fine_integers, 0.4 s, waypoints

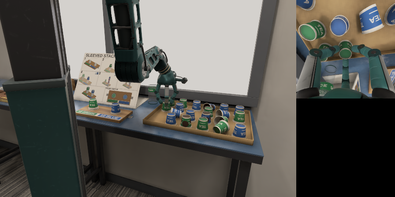R 345 273 49, 0 0 -100, -99 -12 0, 37, tips 0 -27 152, 24 14 152, -23 14 152. Base. Camera -27 -532 356, 31 90 -31, 94 -33 -1
34544,27315,4870,-23496,20839,-5,3749,0,-2684,15233,2355,1359,15230,-2348,1356,15243,0,0,0

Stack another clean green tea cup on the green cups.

33676,27645,6331,-23484,20835,-5,1813,0,-2218,15103,1824,1034,15053,-1689,964,15079,82,-1,2
